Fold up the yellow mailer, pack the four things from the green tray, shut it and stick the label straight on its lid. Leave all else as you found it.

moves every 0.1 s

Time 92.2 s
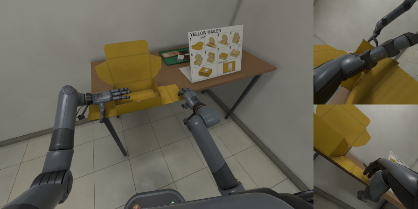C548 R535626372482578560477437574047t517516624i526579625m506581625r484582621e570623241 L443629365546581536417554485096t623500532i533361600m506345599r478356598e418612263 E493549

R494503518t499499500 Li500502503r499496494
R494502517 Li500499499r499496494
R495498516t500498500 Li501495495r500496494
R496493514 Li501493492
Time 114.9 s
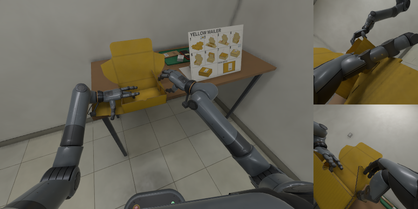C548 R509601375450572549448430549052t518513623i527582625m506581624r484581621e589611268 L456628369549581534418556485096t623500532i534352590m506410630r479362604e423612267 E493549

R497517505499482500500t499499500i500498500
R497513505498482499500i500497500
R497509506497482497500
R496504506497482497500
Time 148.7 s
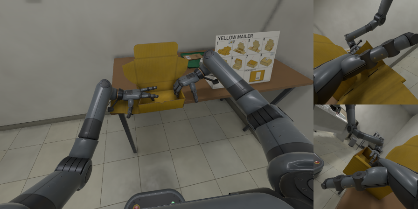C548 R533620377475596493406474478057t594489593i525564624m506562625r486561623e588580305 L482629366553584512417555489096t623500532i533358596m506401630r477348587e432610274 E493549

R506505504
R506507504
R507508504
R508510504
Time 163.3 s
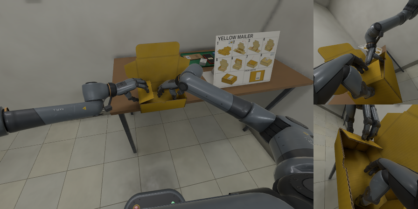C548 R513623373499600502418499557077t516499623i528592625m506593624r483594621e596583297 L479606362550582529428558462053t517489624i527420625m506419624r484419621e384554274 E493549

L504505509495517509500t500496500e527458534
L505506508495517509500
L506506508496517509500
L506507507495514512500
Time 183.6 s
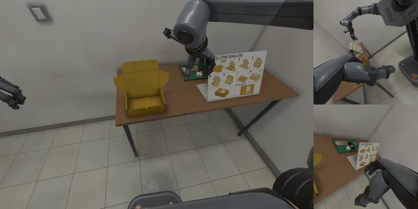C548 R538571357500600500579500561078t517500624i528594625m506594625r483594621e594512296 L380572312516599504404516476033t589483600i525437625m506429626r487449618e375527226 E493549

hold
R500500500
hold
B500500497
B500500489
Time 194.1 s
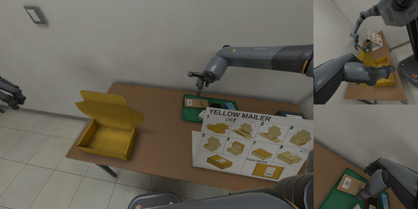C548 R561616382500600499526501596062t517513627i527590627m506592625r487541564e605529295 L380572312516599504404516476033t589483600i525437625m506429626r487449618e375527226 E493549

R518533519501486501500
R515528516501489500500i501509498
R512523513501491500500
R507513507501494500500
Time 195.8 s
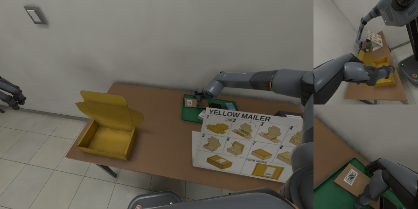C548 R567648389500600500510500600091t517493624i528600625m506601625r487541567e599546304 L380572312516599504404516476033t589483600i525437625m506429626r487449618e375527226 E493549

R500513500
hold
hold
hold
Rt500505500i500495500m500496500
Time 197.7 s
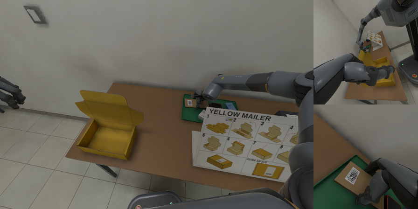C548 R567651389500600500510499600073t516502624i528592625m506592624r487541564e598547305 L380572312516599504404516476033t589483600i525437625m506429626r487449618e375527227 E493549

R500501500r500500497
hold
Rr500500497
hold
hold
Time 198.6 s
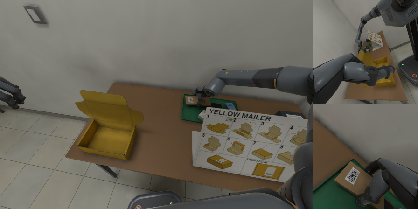C548 R567641389500600501510499600073t516502624i528591625m506592625r487542557e600543302 L380572312516599503404516476033t589483600i525437625m506429626r487449618e375527226 E493549

R481460494r500501499
R466465488
R454474484499501500500
R447483482499502500500e486487510
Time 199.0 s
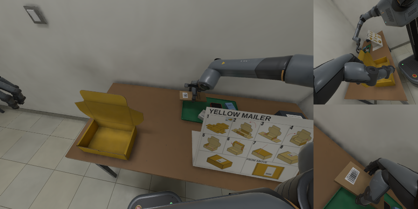C548 R551628383500600500511500599073t516502624i528591625m506592625r486543556e601535301 L380572312516599503404516476033t589483600i525437625m506429626r487449618e375527227 E493549

R446488476
R449489470500502500500
R455491463500502500500
R461494456499502500500
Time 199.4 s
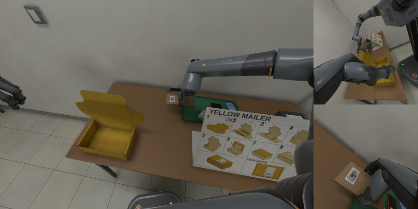C548 R531624369500600501514499599073t516502624i528591625m506592625r486543556e595532305 L380572312516599503404516476033t589483600i525437625m506429626r487449618e375527226 E493549

R468497450
R473499447499501500500
R476500446500502500500
R476501445e486497509
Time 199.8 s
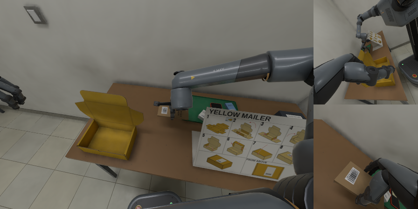C548 R519623347500600501516499599073t516502624i528591625m506592625r486543556e592531307 L380572312516599503404516476033t589483600i525437625m506429626r487449618e375527227 E493549

R475501445499501500500
R473501447499501499500
R470502449
R466502451
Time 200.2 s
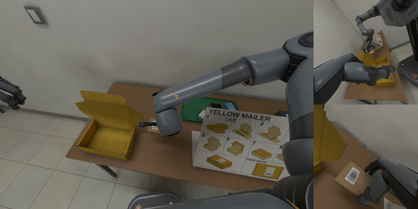C548 R507624324500600501517499598073t516502624i528591625m506592625r486543556e581532313 L380572312516599503404516476033t589483600i525437625m506429626r487449618e375527226 E493549

R461502456
R455501463t502515500
R449502477
R444502491
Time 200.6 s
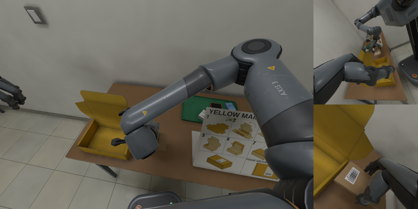C548 R487625311500600500518500598073t517502624i528591625m506591625r486543556e558539320 L380572312516599504404516476033t589483600i525437625m506429626r487449618e375527227 E493549

R441502503
R441501511
R442502514500500501500
R442502515
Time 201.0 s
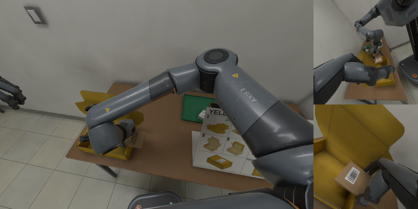C548 R462626315501600500518500598073t517502624i528591625m506591625r486543556e536544319 L380572312516599504404516476033t589483600i525437625m506429626r487449618e375527226 E493549

R442502515
R444503515
R454515513
R467528510
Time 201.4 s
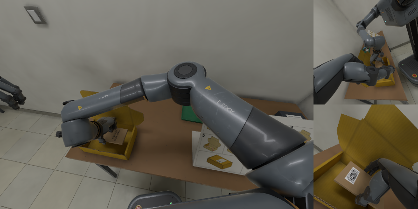C548 R440631320501600499518500598073t517502624i528591625m506591625r486543556e518549312 L380572312516599504404516476033t589483600i525437625m506429626r487449618e375527227 E493549

R484535506e484528489
R495537503e496535493
R500534502e503534495
R501529502e504529495
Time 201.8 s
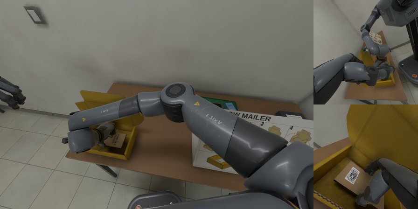C548 R437645320500600500518500598073t517502624i528591625m506591625r486543556e514563308 L380572312516599504404516476033t589483600i525437625m506429626r487449618e375527226 E493549

R501523501e504524495
R501517501e504520496
R501509500e504512498
R501503500
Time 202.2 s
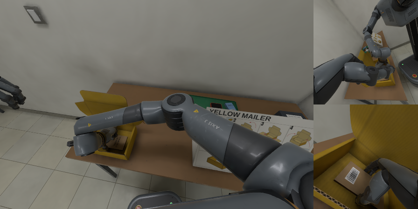C548 R437651321500600500518500598073t517502624i528591625m506591625r486543556e516571306 L380572312516599503404516476033t589483600i525437625m506429626r487449618e375527226 E493549

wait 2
R500500500t500515500
Rt500511501i500494500m500494500
R500501500t500504500i500498500m500498500
R500500500t500499500i500501500m500501500
R500488500i500502500m500502500
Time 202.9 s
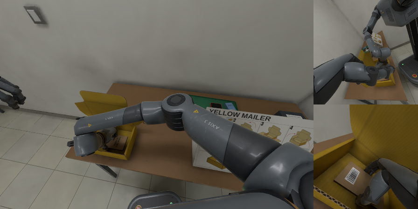C548 R437652321500600500518500598075t517501623i528592625m506592625r486543556e515571306 L380572312516599504404516476033t589483600i525437625m506429626r487449618e375527227 E493549

R500473500t501499500i500502500m500502500
R500459500t501498500i500503500m500502500
R504453499t500496500i500504500m500504500
R517455496500501500500t500496500m500504500r500499503
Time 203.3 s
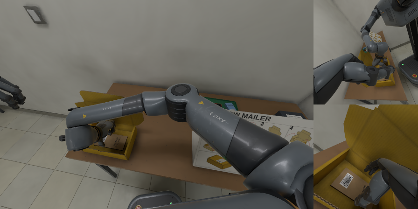C548 R438636321500600500518500598080t517498623i528595625m506595625r486543556e518563310 L380572312516599504404517476033t589483600i525437625m506429626r487449618e375527226 E493549

R532463492i500501500r500498506e529483517
R547478489500502500500t500499500r500498508e538489517
R557492486499503499500i500501500e544495515
R561498484499503499500i500501500r500500505e544486513
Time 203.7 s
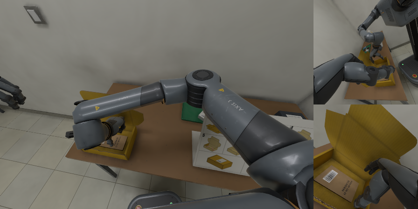C548 R456625316499600500520500598085t517496623i528597625m506597625r487540564e533557317 L380572312516599504404517476033t589483600i525437625m506429626r487449618e375527226 E493549

R562499485e544480510
R561499486500503499500r500500502e544486506
R562499488499504499500
R562499498499506499500
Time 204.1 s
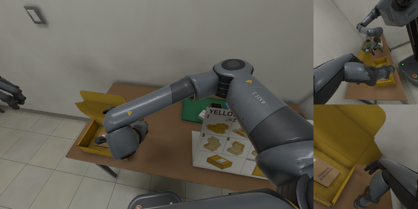C548 R482625311499600501524500597086t517496623i528598625m506597625r487540567e553551321 L380572312516599504404517476033t589483600i525437625m506429626r487449618e375527227 E493549

R560499511499508499500
R554499526499511499500
R547499538499514499500
R540498547500515499500
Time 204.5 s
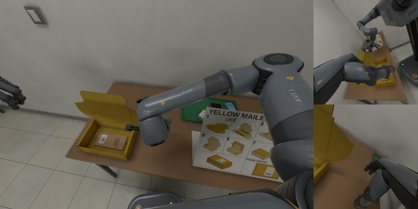C548 R504624321499600500539500592086t517496623i528598625m506597625r487540567e576545317 L380572312516599504404517476033t589483600i525437625m506429626r487449618e375527227 E493549

R535498551500515499500
R531499554500516499500
R529499555500516500500
R527499556500517500500
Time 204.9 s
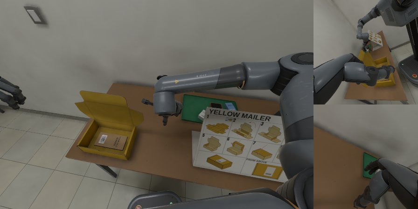C548 R518623344500600500559501581086t517496623i528598625m506597625r487540567e586543312 L380572312516599504404516476033t589483600i525437625m506429626r487449618e375527226 E493549

R527499556501517500500
R530500553501518500500
R536500548501520500500
R546502537500522500500
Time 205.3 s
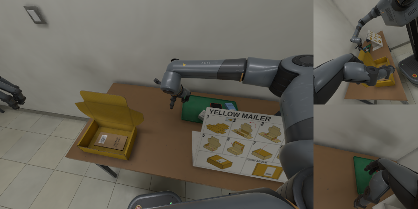C548 R532623366500600500579500562086t517496623i528598625m506597625r487540567e586544312 L380572312516599504404516476033t589483600i525437625m506429626r487449618e375527226 E493549

R554503525500523500500
R559504511501523499500
R561504500501522499500
R562504495500522500500
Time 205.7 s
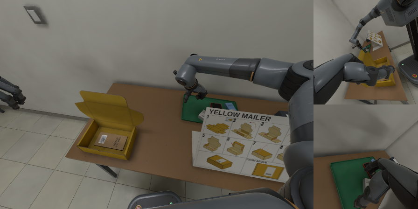C548 R556625373500600500595500532086t517496623i528598625m506597625r487540567e593545308 L380572312516599504404516476033t589483600i525437625m506429626r487449618e375527226 E493549

R560504494500521500500
R556505495500520500500
R551505495500518500500
R546503496500516500500
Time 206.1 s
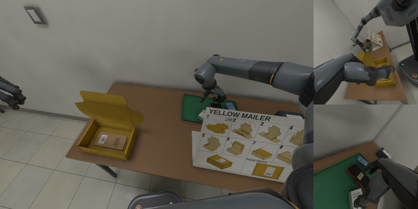C548 R580627370499600500600501502086t517496623i528598625m506598625r487540567e601545302 L380572312516599504404516476033t589483600i525437625m506429626r487449618e375527226 E493549

R541503496500514499500
R535502497500512499500
R528503497500510500500
R516501498500506500500
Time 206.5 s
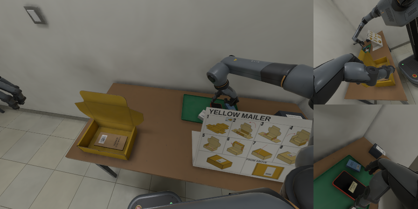C548 R596628369500600500599500484086t517496623i528598625m506598625r487540567e604546299 L380572312516599504404516476033t589483600i525437625m506429626r487449618e375527226 E493549

hold
hold
hold
hold
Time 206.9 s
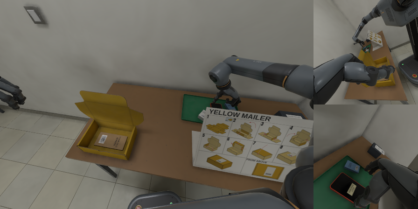C548 R597628369500600500598500482086t517496623i528598625m506598625r487540567e605546298 L380572312516599504404516476033t589483600i525437625m506429626r487449618e375527226 E493549

hold
R500515502
R500529504
R501536504
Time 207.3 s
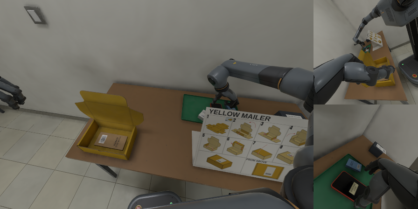C548 R597634370500600500598500482086t517496623i528598625m506598625r487540567e603549300 L380572312516599504404516476033t589483600i525437625m506429626r487449618e375527227 E493549

R500534504
R500531502
R500527501
R500522501
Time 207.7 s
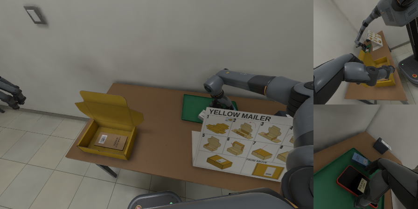C548 R597648371500600500598500482086t517496623i528598625m506598625r487540567e599556303 L380572312516599504404516476033t589483600i525437625m506429626r487449618e375527226 E493549

R500517501
R500509500
hold
hold
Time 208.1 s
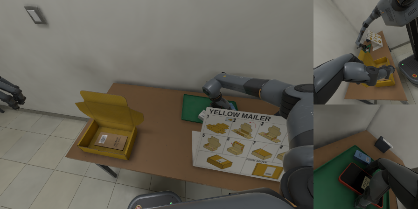C548 R597651371501600500598499482086t517496623i528598625m506598624r487540567e598559304 L380572312516599504404517476033t589483600i525437625m506429626r487449618e375527227 E493549

hold
R500501500t500506501i500496500m500494501
R500500500t500506501
Rt500505500
Rt500503500i500496500m500495500
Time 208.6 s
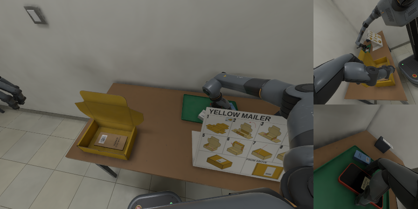C548 R597651371501600500598499482077t517501624i528594625m506595625r487540567e598559304 L380572312516599504404516476033t589483600i525437625m506429626r487449618e375527227 E493549

Rt499502500m500495500
Rt499504500i500496500m500495500
Ri500497500m500495500
Ri500496500m500495500
Rt500498500i500501500m500495500
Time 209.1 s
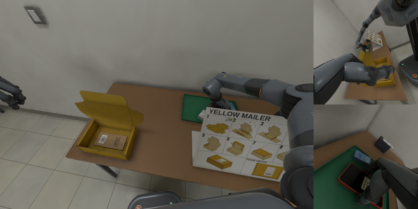C548 R597651371501600500598499482070t516504624i528590625m506590624r487540567e598558304 L380572312516599504404516476033t589483600i525437625m506429626r487449618e375527227 E493549

Rt500504500i500499500m500498500
Rt501510500i500497500m500496500r500500497
Rt501516500i500493500m500494500
Rt501514500r500500497
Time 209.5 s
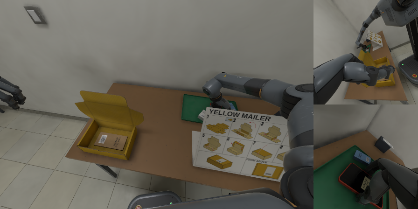C548 R597651371501600500598499482068t517506624i527590625m506590624r487540564e598558304 L380572312516599504404516476033t589483600i525437625m506429626r487449618e375527227 E493549

Rt501514499i499492500m500491499r500500497
Rr500500497
R500499500
R500489500t501514500m500492500r500500497
R500476500
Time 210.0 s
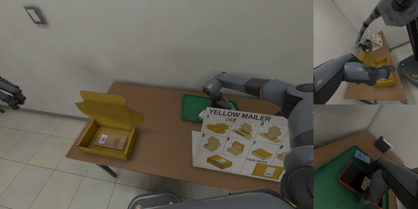C548 R597650371500600500598500482067t517505623i527589625m506589624r487540561e598558303 L380572312516599503404516476033t589483600i525437625m506429626r487449618e375527226 E493549

R498464500500498500500
R491459500500496500500r500501498
R474463502500489500500
R456472504500482500500
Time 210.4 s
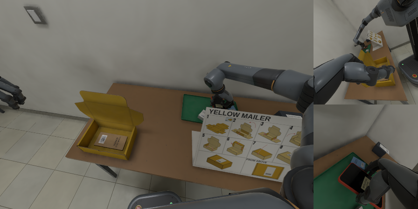C548 R592635371500600501600500490067t517505624i527589625m506589625r487541558e602549302 L380572312516599504404516476033t589483600i525437625m506429626r487449618e375527227 E493549

R444481505500478500500r500501499
R439487505500476500500
R438490505500475500500
R438491505500475500500
